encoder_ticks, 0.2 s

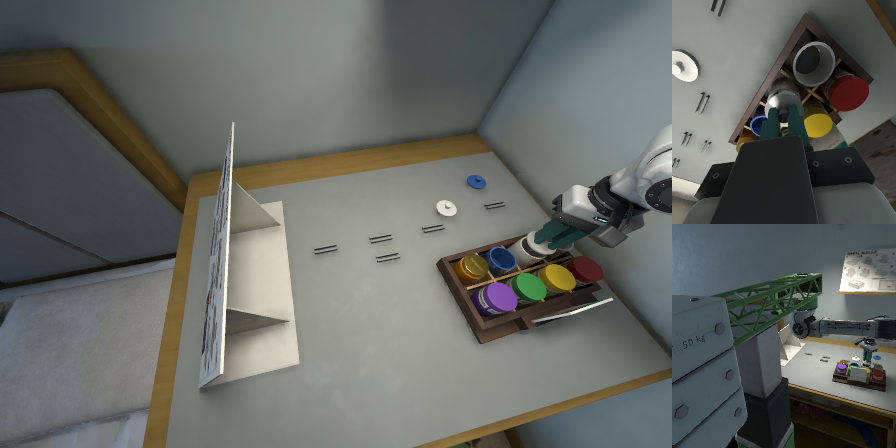R joints 98 96 -109 129 83 -71 72, 634 -296 127, 0 1 -100, -66 -75 -1, 16. Torso joints 432. Base. Head -12 58. Camera 510 181 539, 52 -11 -85, -21 -98 0
3158,3145,807,3514,2995,1241,2871,16,432,0,0,2048,1912,2708

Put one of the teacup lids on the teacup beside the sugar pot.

3158,3138,798,3514,2982,1244,2875,0,432,0,0,2048,1912,2707
